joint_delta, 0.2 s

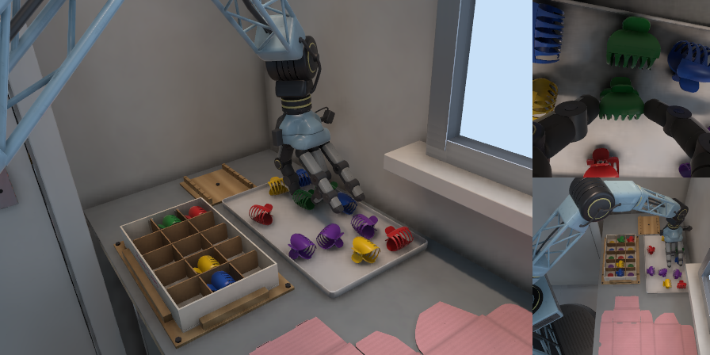R joints 3 50 4 81 -9 52 118, 838 -24 46, -3 -6 -100, -39 -92 7, 42, tips 0 -33 176, 30 124 157, 0 33 179, -30 124 157. Torso joints 459. Base. Camera 47 -392 527, 77 45 -46, 47 -88 -8

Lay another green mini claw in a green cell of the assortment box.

R500499500500500501500497t500501499i500497503m500498499r500497502 B500500500
